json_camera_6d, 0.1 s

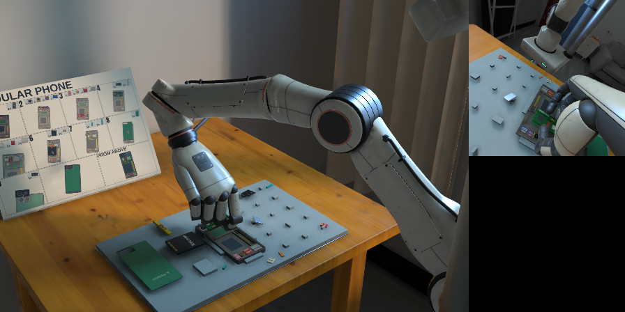R -40 148 1292, 2 83 55, 62 43 -66, 14, tips 24 42 155, 25 91 156, 9 64 89, -15 61 79, -31 59 72. Camera 1511, 0 -89 -45
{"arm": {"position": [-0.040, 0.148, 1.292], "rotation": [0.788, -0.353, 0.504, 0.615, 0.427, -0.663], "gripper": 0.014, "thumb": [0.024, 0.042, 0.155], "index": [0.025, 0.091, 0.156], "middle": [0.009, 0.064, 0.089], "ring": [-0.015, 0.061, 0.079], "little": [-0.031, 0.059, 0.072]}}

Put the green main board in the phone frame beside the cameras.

{"arm": {"position": [-0.040, 0.148, 1.292], "rotation": [0.795, -0.345, 0.499, 0.606, 0.436, -0.665], "gripper": 0.000, "thumb": [0.025, 0.047, 0.153], "index": [0.026, 0.086, 0.154], "middle": [0.009, 0.063, 0.090], "ring": [-0.015, 0.060, 0.079], "little": [-0.030, 0.059, 0.073]}}
